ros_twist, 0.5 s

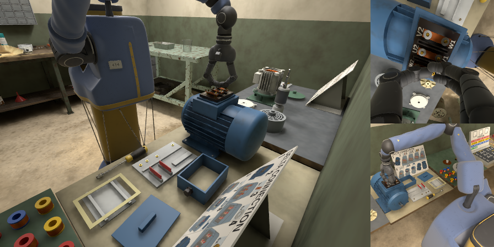R 656 207 267, 0 0 -100, -92 -40 0, 0, tips 0 -11 159, 15 0 156, -15 13 162. Camera 1155 -418 534, -65 57 -51, 65 76 2

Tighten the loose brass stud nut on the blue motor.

twist: {linear: {x: -0.015, y: 0.002, z: 0.000}, angular: {x: -0.01, y: -0.01, z: -1.73}}
gripper: {position: 0.000}
thumb: {thumb_x: 0.000, thumb_y: 0.000, thumb_z: 0.000}
index: {index_x: 0.000, index_y: 0.000, index_z: 0.000}
middle: {middle_x: 0.000, middle_y: 0.000, middle_z: 0.000}
